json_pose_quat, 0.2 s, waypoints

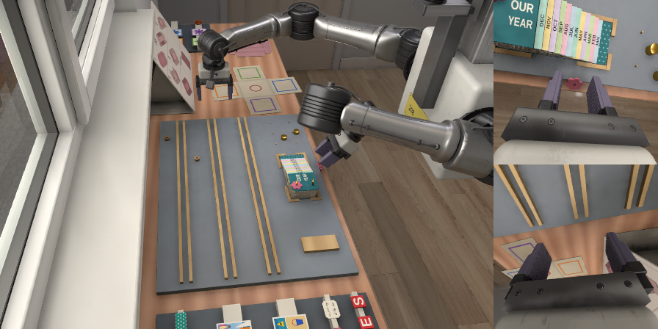R 626 -332 115, 0 0 -100, 100 5 0, 88. L 308 -79 50, 63 4 -78, 5 -100 -1, 41. Base. Camera 638 891 894, -8 -74 -66, -100 8 3
{"right": {"position": [0.626, -0.332, 0.115], "rotation": [0.002, -0.689, -0.725, 0.001], "gripper": 0.088}, "left": {"position": [0.308, -0.079, 0.050], "rotation": [0.012, -0.942, -0.024, -0.334], "gripper": 0.041}, "base": [0.000, 0.000, 0.000]}

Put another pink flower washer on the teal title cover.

{"right": {"rotation": [0.002, -0.690, -0.724, 0.000]}, "left": {"position": [0.310, -0.079, 0.039], "rotation": [0.011, -0.950, -0.025, -0.312]}}
